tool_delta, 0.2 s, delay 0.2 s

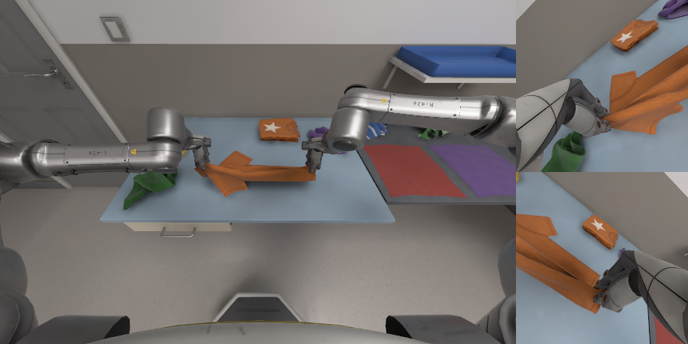R 187 440 418, 0 100 -8, 2 8 100, 0, tips 17 39 134, 26 53 135, 7 54 136, -11 51 132. L -192 441 431, 0 100 -9, -3 -9 -100, 0, tips 16 -38 135, 25 -54 136, 9 -55 135, -11 -52 132. Base. Head 0 48. Camera 1342, 0 75 67, 100 0 0

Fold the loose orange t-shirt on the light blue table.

R500495482503500499500t506542479i491475487m498486492r500501500 L500508483498499499500t507454475i493524488m496512493r500499500 B500500500
